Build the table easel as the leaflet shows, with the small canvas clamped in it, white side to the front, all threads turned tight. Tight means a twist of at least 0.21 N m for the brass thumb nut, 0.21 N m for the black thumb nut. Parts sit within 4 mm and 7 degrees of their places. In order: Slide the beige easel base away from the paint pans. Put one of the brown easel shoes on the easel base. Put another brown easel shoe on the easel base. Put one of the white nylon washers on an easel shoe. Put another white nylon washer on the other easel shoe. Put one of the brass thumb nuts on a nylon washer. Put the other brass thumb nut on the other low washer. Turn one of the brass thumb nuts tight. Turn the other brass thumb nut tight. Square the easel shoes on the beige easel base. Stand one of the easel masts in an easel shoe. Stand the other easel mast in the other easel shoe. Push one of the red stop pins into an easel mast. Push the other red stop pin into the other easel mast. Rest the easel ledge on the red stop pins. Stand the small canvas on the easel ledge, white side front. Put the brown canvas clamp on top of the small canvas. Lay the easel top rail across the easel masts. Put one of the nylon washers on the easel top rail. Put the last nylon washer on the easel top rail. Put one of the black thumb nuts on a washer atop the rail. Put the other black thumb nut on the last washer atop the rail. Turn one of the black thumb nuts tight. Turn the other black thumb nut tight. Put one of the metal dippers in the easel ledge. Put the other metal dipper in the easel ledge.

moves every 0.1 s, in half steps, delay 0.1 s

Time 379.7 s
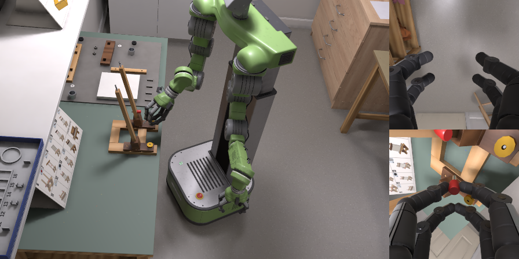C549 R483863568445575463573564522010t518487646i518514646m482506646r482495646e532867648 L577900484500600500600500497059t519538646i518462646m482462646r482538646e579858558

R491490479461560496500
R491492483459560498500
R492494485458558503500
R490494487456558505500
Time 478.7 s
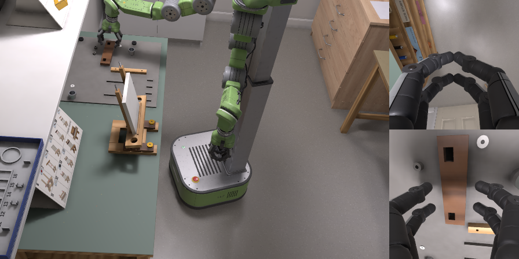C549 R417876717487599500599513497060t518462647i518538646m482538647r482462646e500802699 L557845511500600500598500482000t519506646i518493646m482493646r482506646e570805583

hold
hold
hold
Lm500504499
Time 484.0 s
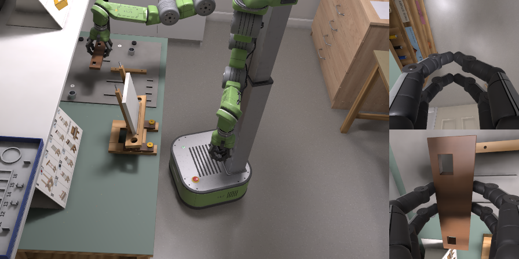C549 R413847661487599503599513497045t518470646i518531646m482531646r482470646e496794679 L557845511500600500598500482000t519506646i518493646m482493646r482506646e570805583

R520424398502502510500 Li500503499
R522422397502500512500
R529424398502500512500
R531424400502500514500
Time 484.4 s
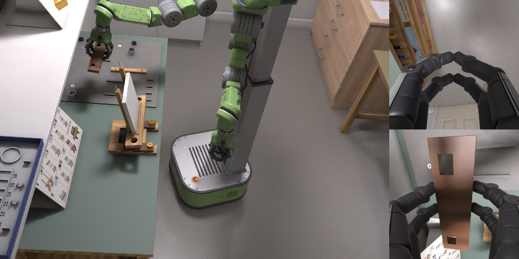C549 R417832639479598504598521496045t518470646i518531646m482531646r482470646e498790670 L557845511500600500598500482000t519505646i518492646m482493646r482506646e570805583

R529420402500500512500
R526416407498502510500
R522410409493502507500
R521408416492502503500
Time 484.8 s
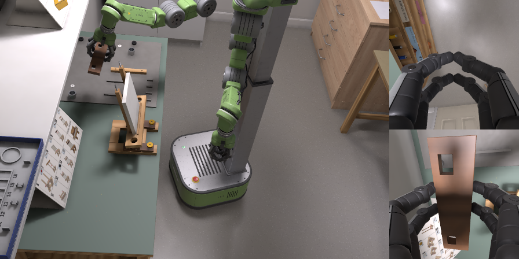C549 R423815618471596504595529494045t518470646i518531646m482531646r482470646e499783660 L557845511500600500598500482000t519505646i518492646m482493646r482506646e570805583

R524406419492502499500
R534406420490502498500 Li500504499
R546410422489500494500
R561418422489498492500
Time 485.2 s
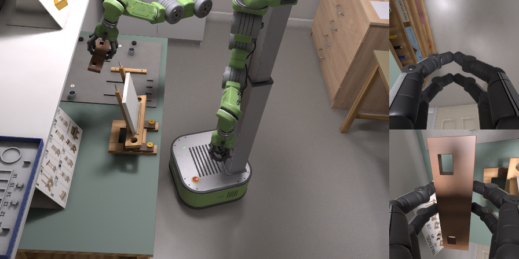C549 R429796600472596499596528491045t518470646i518531646m482531646r482470646e498771650 L557845511500600500598500482000t519505646i518492646m482493646r482506646e570805583

R575434421492496489500
R585452422496494486500
R594478427501492484500e526452459
R597504434507490481500e529460463 Le500504498
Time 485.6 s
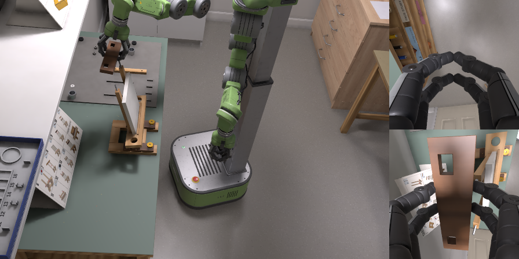C549 R445783583480598495598520493045t518470646i518531646m482531646r482470646e500758641 L557845511500600500598500482000t519506646i518493646m482493646r482506646e570805583

R587516450509492482500e525474468
R572516466508494487500e520482475
R540506484505496493500
R514500498
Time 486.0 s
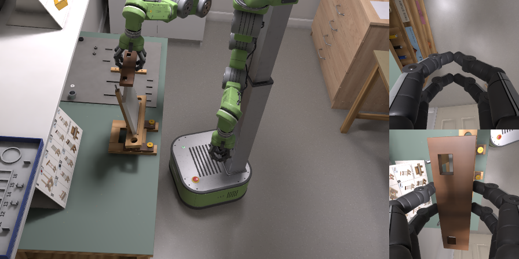C549 R462787573491600501600509500045t518470646i518531646m482531646r482470646e506752634 L557845510500600500598500482000t519506646i518493646m482493646r482506646e570805583

R503498506
hold
hold
hold
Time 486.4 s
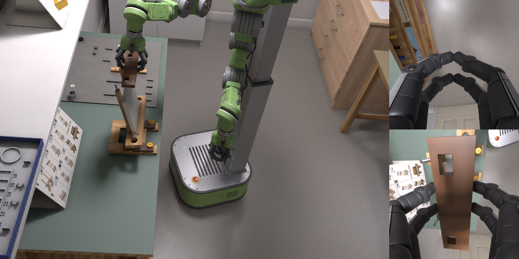C549 R462787573491600501600509500045t518470646i518531646m482531646r482470646e507751634 L557845511500600500598500482000t519506646i518493646m482493646r482506646e570805584

hold
Ri499464485m499464486r499534487
hold
Lr500496498
hold
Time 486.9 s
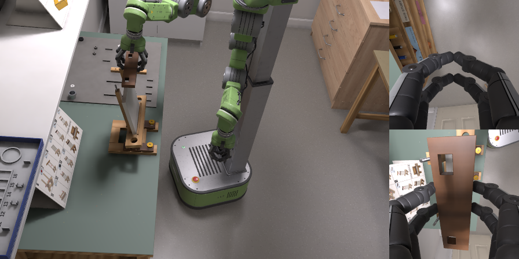C549 R462787573491600501600509500045t518470646i518531646m482531646r482470646e507751634 L557845511500600500598500482000t519506646i518493646m482493646r482506646e570805583

hold
hold
R481502505
R458506505
R446510504498500498500
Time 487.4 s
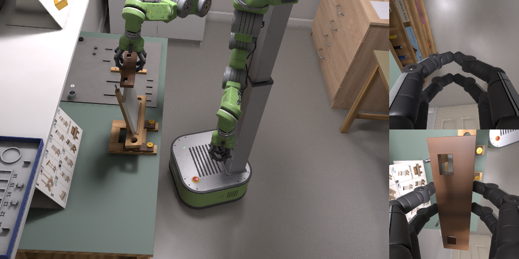C549 R459787573491600501600509500045t518470646i518531646m482531646r482470646e506751633 L557845511500600500598500482000t519506646i518493646m482493646r482506646e570805583

R448512504
R468520503498500490500
R490528504499500482500 Lr500497499
R505532503499500478500
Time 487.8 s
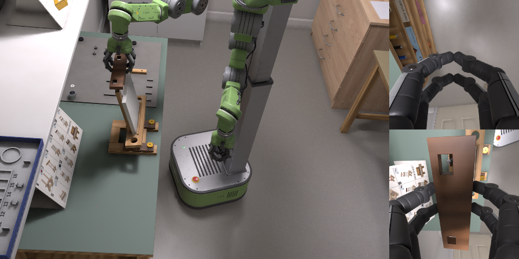C549 R451791573497600501600503500045t518470646i518531646m482531646r482470646e499751632 L557845511500600500598500482000t519506646i518493646m482493646r482506646e570805583

R507530505499500480500
R505518505500500486500
hold
R503498504
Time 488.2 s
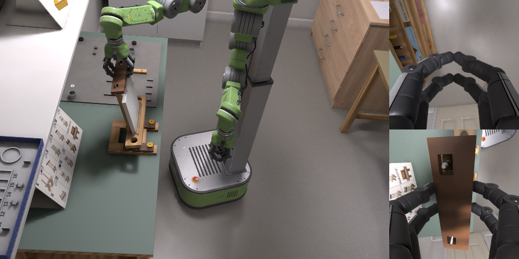C549 R452797573510600501600490500045t518470646i518531646m482531646r482470646e494751631 L557845511500600500598500482000t519506646i518493646m482493646r482506646e570805583

hold
R503498504
R503504504498500502500
R505510503
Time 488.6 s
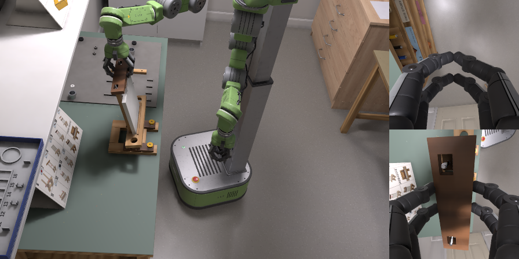C549 R452797573509600501600491500045t518470646i518531646m482531646r482470646e494751631 L557845511500600500598500482000t519506646i518493646m482493646r482506646e570805583

R505510503
R505508503
hold
R503500504
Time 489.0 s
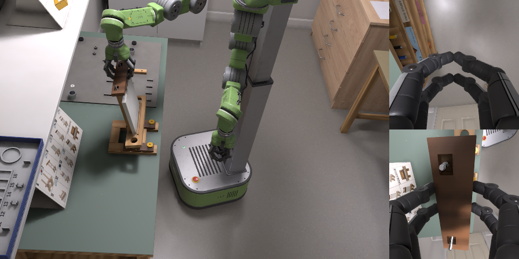C549 R452799573509600500600491500045t518470646i518531646m482531646r482470646e494754631 L557845511500600500598500482000t519506646i518493646m482493646r482506646e570805583

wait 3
R503498506
hold
R501498506i499464485m499464486r499534487
Ri499464485m499464486r499534487
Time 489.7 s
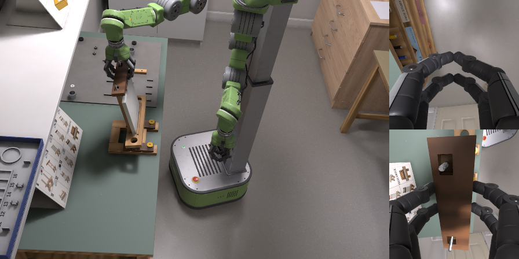C549 R452800573509600500600491500045t518470646i518531646m482531646r482470646e495754632 L557845511500600500598500482000t519506646i518493646m482493646r482506646e570805583

Ri499464485m499464486r499534487
Rt501524492i499464485m499464486r499534487
R503500504i499464485m499464486r499534487
R505508503i499464485m499464486r499534487
R507518503500502498500t500524492i499464485m499464486r499534487
R509524505i499464485m499464486r499534487
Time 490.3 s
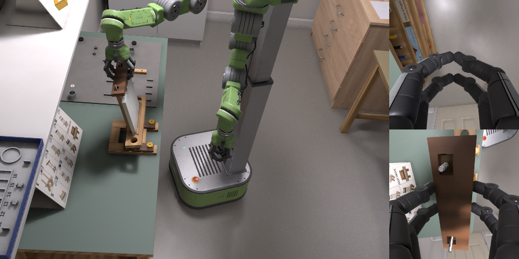C549 R452800573509600500600491500045t519470646i518531646m482531646r482470646e495755632 L557845511500600500598500482000t519506646i518493646m482493646r482506646e570805583

R507524505i499464485m499464486r499534487
R507524503
R509524503
R507522503
